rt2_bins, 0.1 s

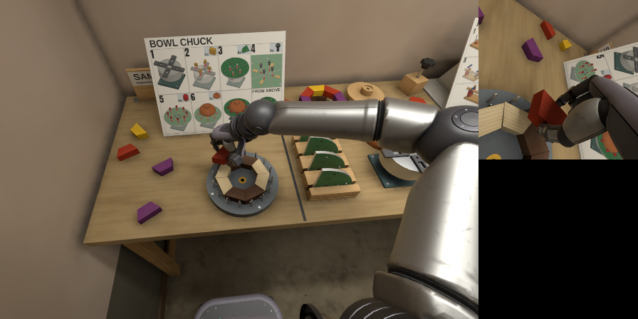R 498 -3 954, 0 0 -100, 66 76 0, 16, tips 12 19 104, 12 58 105, 6 38 52, -8 36 47. Base. Head -6 54. Camera 123 -9 1445, 58 -6 -81, -10 -100 0

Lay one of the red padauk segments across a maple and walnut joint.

0 128 128 128 128 128 126 252 128 128 128 128 128 128 128 128 128 128 128 128 128 128 128 128 128
